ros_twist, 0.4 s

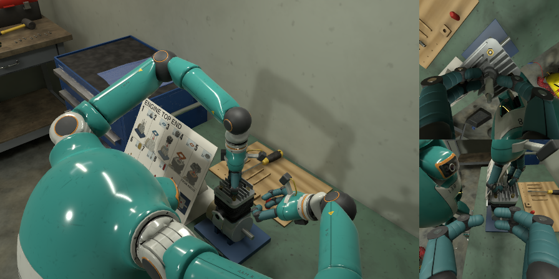R 320 -217 288, -7 83 -56, 100 7 -1, 16, tips 0 -17 129, 12 16 130, -12 16 131. L 361 -79 228, 2 0 -100, -70 -71 -1, 23, tips 0 21 130, 12 -19 130, -12 -20 131. Base. Camera -235 -659 1017, 52 61 -60, 76 -65 0

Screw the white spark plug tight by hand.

right_twist: {linear: {x: 0.000, y: 0.000, z: 0.000}, angular: {x: 0.00, y: 0.00, z: 0.00}}
right_gripper: {position: 0.016}
right_thumb: {thumb_x: 0.000, thumb_y: 0.000, thumb_z: 0.000}
right_index: {index_x: 0.000, index_y: 0.000, index_z: 0.000}
right_middle: {middle_x: 0.000, middle_y: 0.000, middle_z: 0.000}
left_twist: {linear: {x: 0.001, y: -0.003, z: 0.000}, angular: {x: -0.04, y: -0.02, z: 2.07}}
left_gripper: {position: 0.023}
left_thumb: {thumb_x: 0.000, thumb_y: 0.000, thumb_z: 0.000}
left_index: {index_x: 0.000, index_y: 0.000, index_z: 0.000}
left_middle: {middle_x: 0.000, middle_y: 0.000, middle_z: 0.000}
cmd_vel: {linear: {x: 0.000, y: 0.000}, angular: {z: 0.000}}
